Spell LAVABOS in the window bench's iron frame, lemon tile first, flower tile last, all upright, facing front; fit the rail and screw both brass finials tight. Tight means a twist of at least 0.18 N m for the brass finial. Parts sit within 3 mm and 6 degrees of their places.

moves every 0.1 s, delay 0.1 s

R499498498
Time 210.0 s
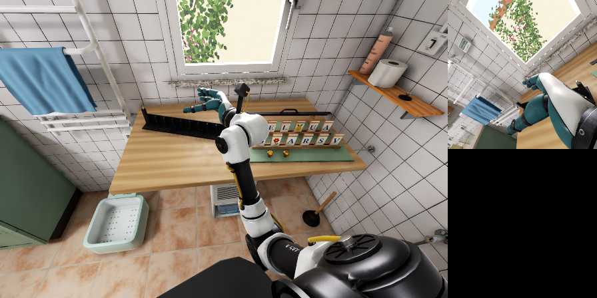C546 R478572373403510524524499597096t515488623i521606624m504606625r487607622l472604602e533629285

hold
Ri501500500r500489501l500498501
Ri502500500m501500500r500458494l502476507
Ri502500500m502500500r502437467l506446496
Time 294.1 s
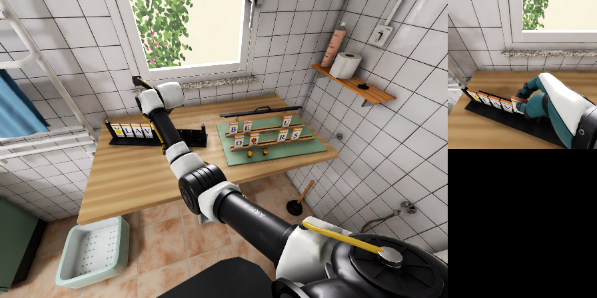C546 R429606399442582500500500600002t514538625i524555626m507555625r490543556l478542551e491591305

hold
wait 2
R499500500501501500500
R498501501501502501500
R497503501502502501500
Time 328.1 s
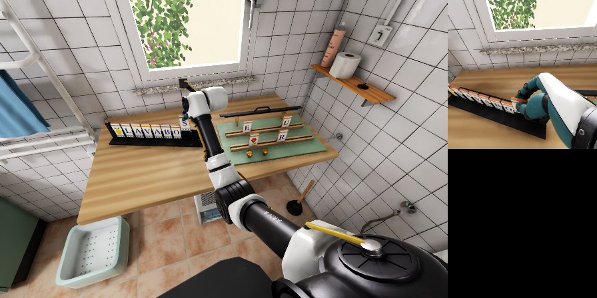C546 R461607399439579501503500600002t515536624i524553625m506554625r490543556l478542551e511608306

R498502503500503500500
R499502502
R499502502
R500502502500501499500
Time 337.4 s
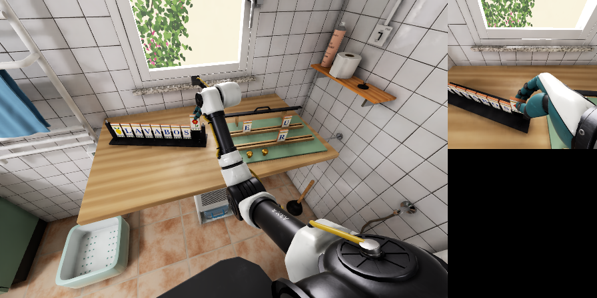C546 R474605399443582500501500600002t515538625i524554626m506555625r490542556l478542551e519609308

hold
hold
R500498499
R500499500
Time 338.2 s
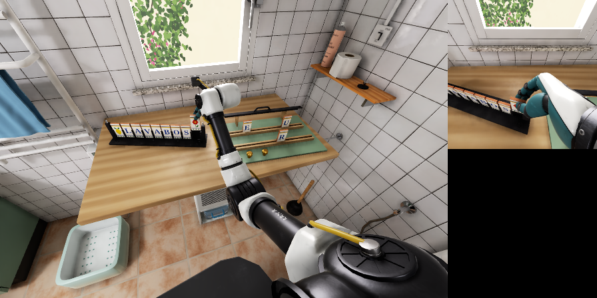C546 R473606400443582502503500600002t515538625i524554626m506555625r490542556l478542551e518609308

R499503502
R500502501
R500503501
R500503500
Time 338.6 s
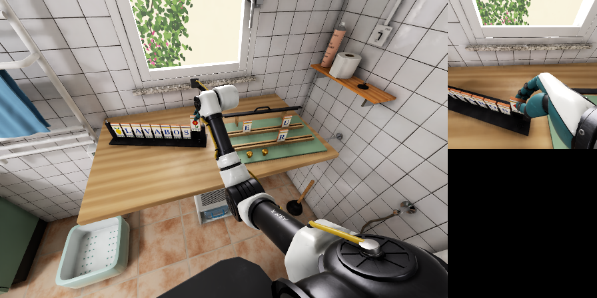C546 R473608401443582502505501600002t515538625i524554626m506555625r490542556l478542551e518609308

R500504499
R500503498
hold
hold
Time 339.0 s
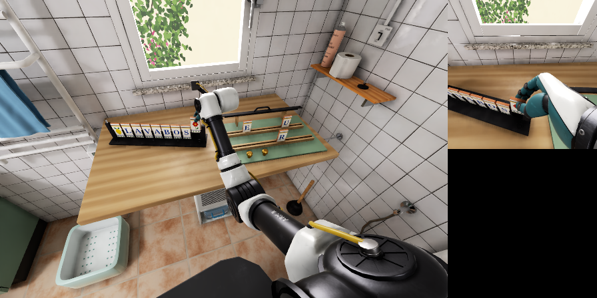C546 R473610401443582502505501600002t515538625i524554626m506555625r490542556l478542551e519610307

hold
R499514499
R499528499
R500531498
R500517499
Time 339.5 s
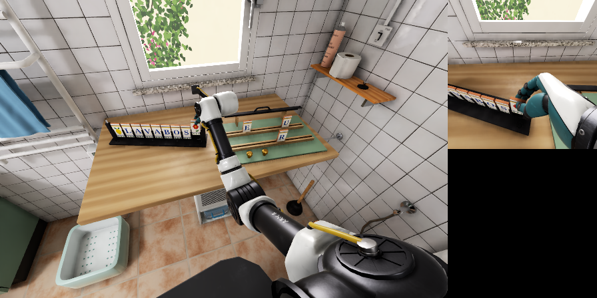C546 R473617401443582502505501600002t515537625i524554626m506555625r490542556l478542551e520613305

R500508499
hold
hold
hold
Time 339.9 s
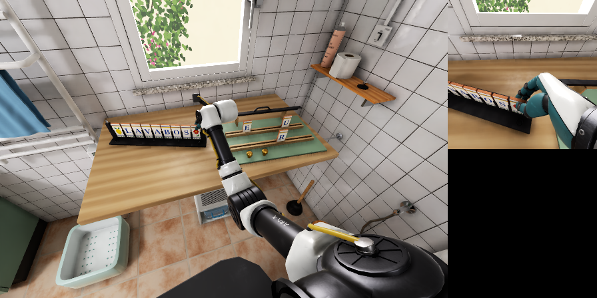C546 R473620401443582502505500600002t515537625i524554626m506555625r490542556l478542551e520613304

Rt501508498i499496499m500497499
R500498499t499500500i500500501m500499500
Rt500498500i500502500m500502500
Rt500496499i500504499m500504499
Rt500496499i500507499m500506499r500499502l500499501
Rt500496499r500497503l500500503
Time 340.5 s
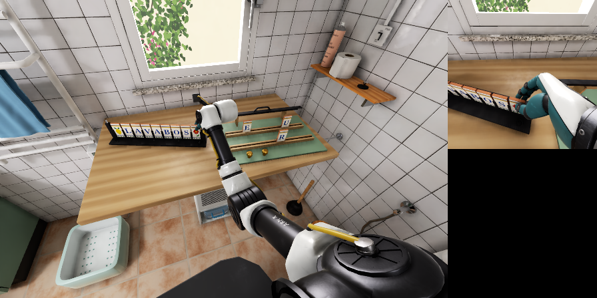C546 R473621401443582502505501600010t515533624i524558625m506559625r490542557l478542551e520613304

R499497499500500500500t500499500i500503500r500499506l500499504
Rm500500501r500499504
Rr500500503l501498505
R501486499t500498500i500503500m500503500r500500502l501498503
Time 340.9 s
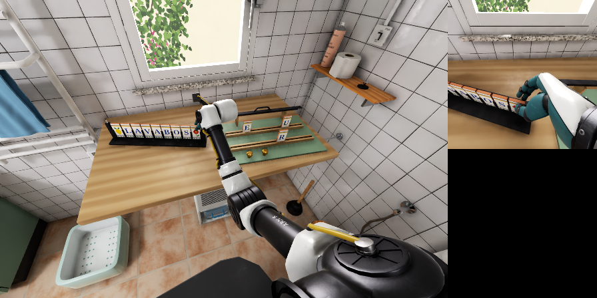C546 R473620401443582502505501600014t515532624i524561626m506561626r490540562l478540556e520613304

R505465500501500499500r500500502l501499503
R517456505504500496500r500500502
R534468512508499493500r500500502
R548486517512499490500r500500502l500500501
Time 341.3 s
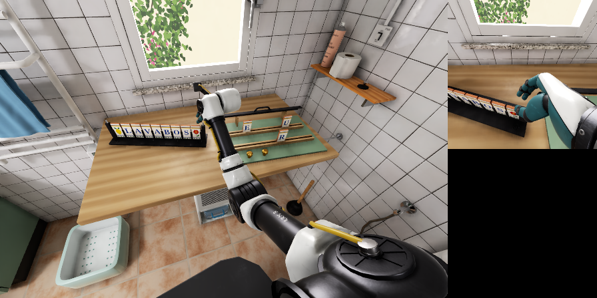C546 R479609404447584506504496600019t515530624i524564626m506564625r490540565l479539559e522610309

R556494520514498489500
R556497519514498488500
R555497519513498488500
R554498519513499488500
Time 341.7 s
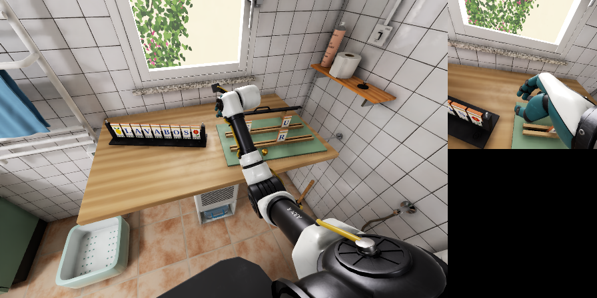C546 R501608413459589520500478597020t515530624i524564626m506564625r490540566l479539560e537610311

R555498520514499489500
R555498519514499489500
R556498519514499489500
R556498520514499488500
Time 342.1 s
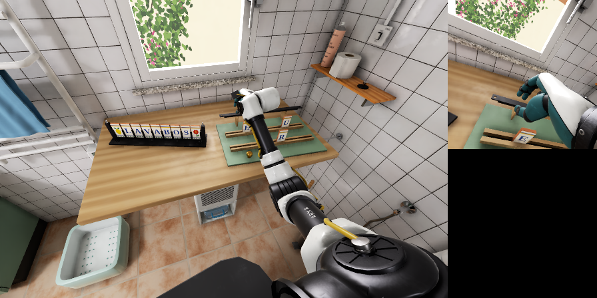C546 R523608422472589536494461592020t515530624i524564626m506564625r490540566l479539560e553609311

R555498520514498488500
R555498520514498488500
R555498519514499489500
R544498515511500491500
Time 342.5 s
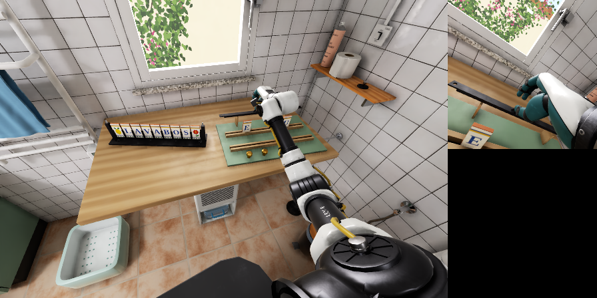C546 R544607431484584551484447583020t515530624i524564626m506564625r490540566l479539560e565605310

R525498507506500495500
R507498501
hold
hold
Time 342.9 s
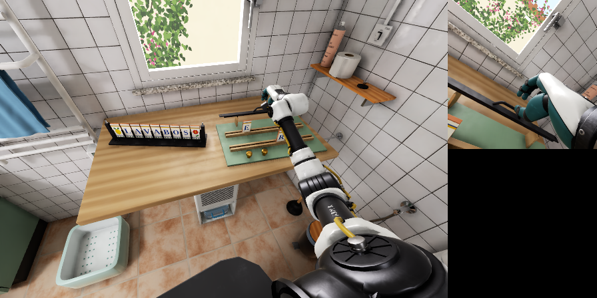C546 R551607433488582556482443580020t515530624i524564626m506564625r490540566l479539560e568604310

hold
R496509505i500499500
R494520510501499500500t501505499i500497499m500498499r500501499l500500499
R494524512t500499500i500499500m501500500r500501500l501500500
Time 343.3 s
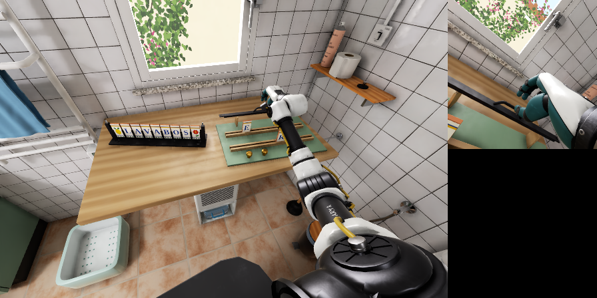C546 R550611435488582556482443580018t515531624i524563625m506564625r490540566l479539560e565604312

R496519508t500504499i500498499m500498499l500500499
R498510503500500500500t501508498i499496499m500496499r500500497l500500498
R499503500t501512496i499494498m499495498l500500497
Rt501509497
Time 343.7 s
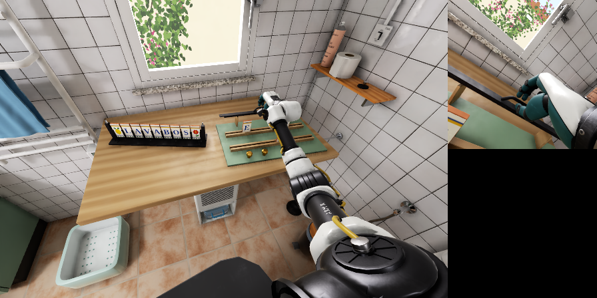C546 R549617438487582556481443580008t516537622i523559624m506560624r490541563l479539557e562604312

Rt499494502i501504501m500503502r500500502l500500502
Rt499490503i501505502r500500502l500500502
Rt499490503i501505502r500500502
Rt500496501i500501500r500500502l500500501
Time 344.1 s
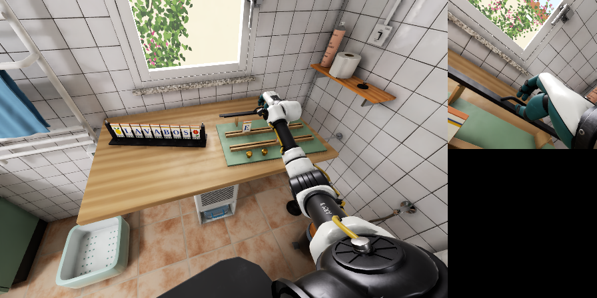C546 R549617438487582556481443580019t515529625i524563626m506563625r490540565l478539559e562604313

Rt500506500i500494500m500495500
R500500499t500508500i500494500
R499501499i500495500m500494500
R499501500t500502500i500494500m500494500
R499500500i500494500m500495500
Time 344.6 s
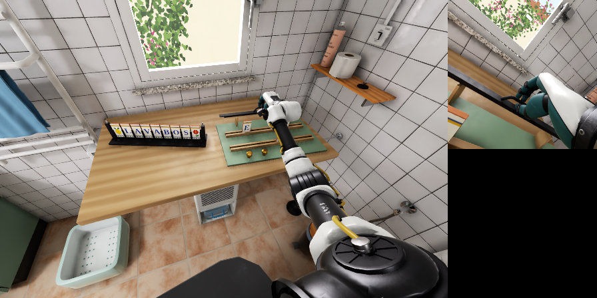C546 R549618438487582556481443580007t515535625i524557626m506557626r490540566l478539559e562604313

Ri500494500m500494500
Rt501507498i499498499m500498499r500500499
Rt501514495i498496497m500496496r500500497l501500498
Rt502520493i498493496m499494495
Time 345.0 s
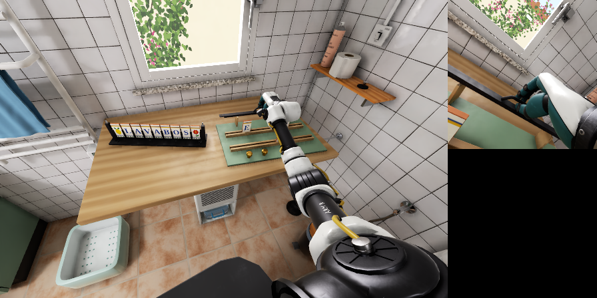C546 R549618439487582556481443580001t515536625i524553626m506553626r490540566l478539559e561604313

Ri498493496m499493496r500500497l501501497
Rr500500497
Ri498493497r500500497l501500498
Rt502515494r500500497l500500498
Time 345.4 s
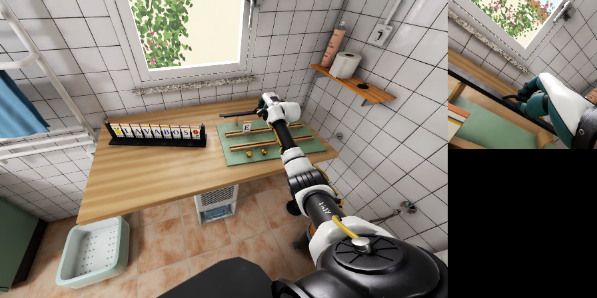C546 R549619438487582556481443580000t515540623i523553624m506552625r490540562l479540556e561604313

Rr500500497l500500498
R499493498
R499493497t501514495i498492497r500501497l500501498
hold
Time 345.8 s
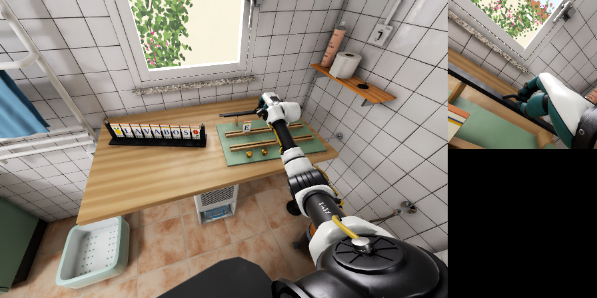C546 R549618438487582556481443580000t515541623i523553625m506552624r491540559l479540554e561604313

hold
Rr499501499l500501498
hold
R500495498
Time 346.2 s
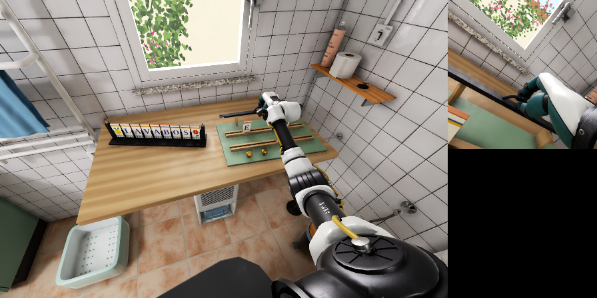C546 R549618438487582556481443580000t514540623i523553625m506552625r490542557l478541551e561604313

R500490498m500493496r500502499
R499482498
R499471498
R499462497
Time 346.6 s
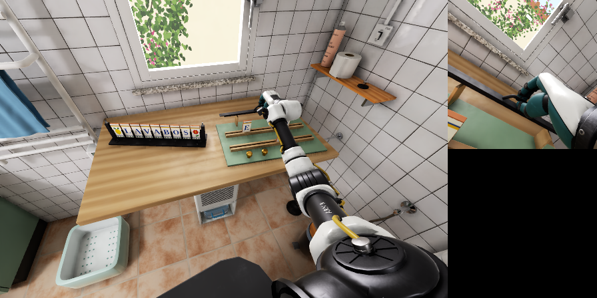C546 R549614438487582556481443580000t515540623i523553625m507552624r490543556l478542551e562603313

R497457497
R491458496
R478466493500501500500
R465476490500502500500
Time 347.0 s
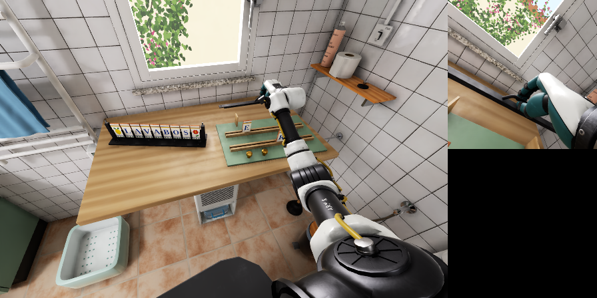C546 R547600438487582556481443580000t514540623i523553625m507552624r490543556l478542551e561600316

R455488488500502500500
R451493487500502500500
R450497487500502500500
R450497487500503500500
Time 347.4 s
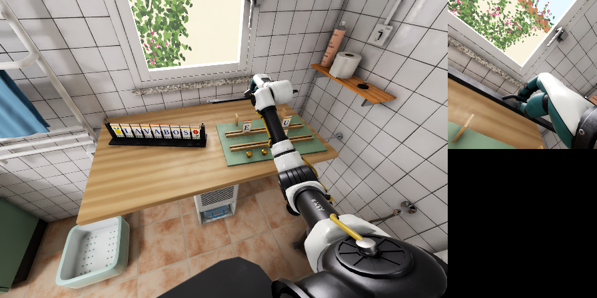C546 R531597434489582556484443580000t514540623i523553625m507552624r490543556l478542551e549605315

R451498487
R450497487501502500500
R451498487501502500500
R450498487500502500500
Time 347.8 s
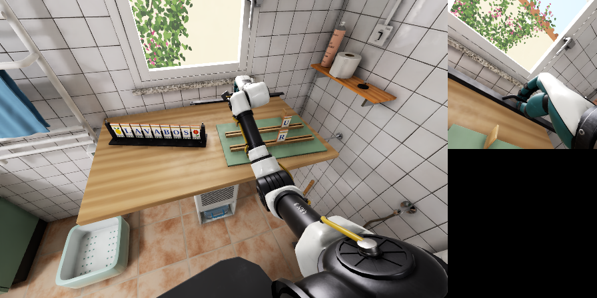C546 R512597429491582557486443581000t514540623i523553625m507552624r490543556l478542551e533608312

R451498487500502500500
R451497487500502500500
R450498487500502500500
R450498487500502500500
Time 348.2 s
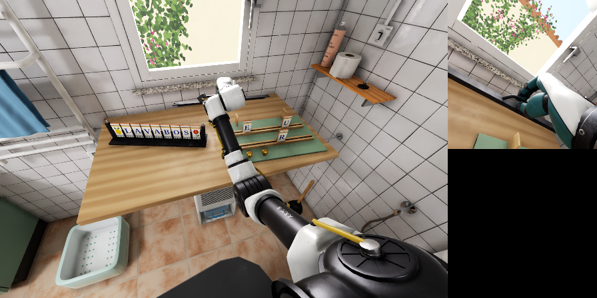C546 R494597425492582557489443581000t514540623i523552625m507552624r490543556l478542551e518608309

R451498487500503500500
R451497487
R451497487501502500500
R450497487501502500500
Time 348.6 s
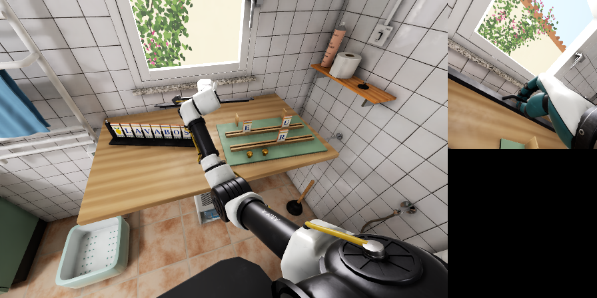C546 R475597420494582557491443582000t514540623i523552625m507552624r490543556l478542551e504604304

R451499487500502500500
R450498487500502500500
R451498487500502500500
R455497487500502500500
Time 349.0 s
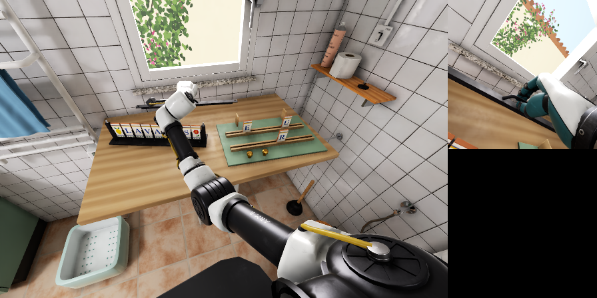C546 R456598416496582557494443582000t514540623i523552625m507552624r490543556l478542551e494599301

R471497491i499494498
R488497495
hold
hold
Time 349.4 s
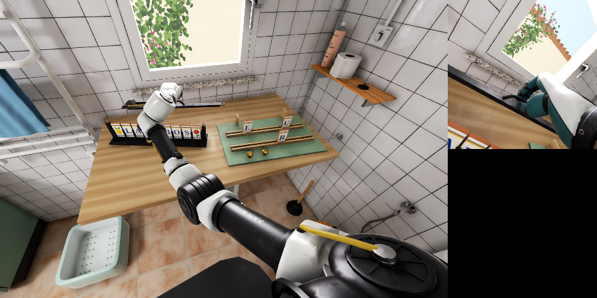C546 R447598413497582557495443582000t515540623i523553625m507552624r490543556l478542551e490595301

hold
hold
R500498498
R500499499
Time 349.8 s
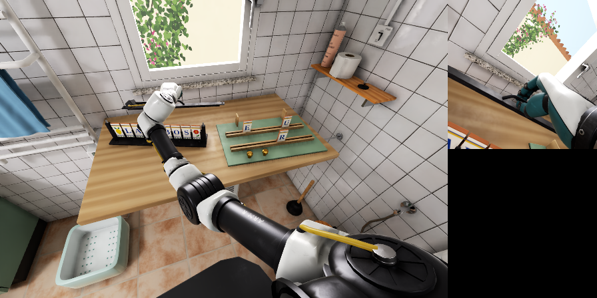C546 R447598413497582557495443582000t515540623i523553625m507552624r490543556l478542551e490596301

hold
hold
hold
hold
